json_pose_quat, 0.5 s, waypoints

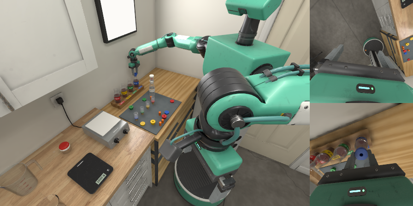R 469 -789 194, 0 1 -100, -84 -54 0, 38. L 541 449 589, 0 0 -100, 0 -100 0, 110. Base. Camera 689 583 932, -23 -74 -64, -95 30 -1
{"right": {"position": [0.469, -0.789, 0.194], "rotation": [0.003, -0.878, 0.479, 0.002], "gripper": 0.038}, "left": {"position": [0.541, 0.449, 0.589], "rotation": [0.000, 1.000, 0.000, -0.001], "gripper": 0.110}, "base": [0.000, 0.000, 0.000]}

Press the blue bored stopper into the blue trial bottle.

{"right": {"position": [0.469, -0.790, 0.192], "gripper": 0.056}}
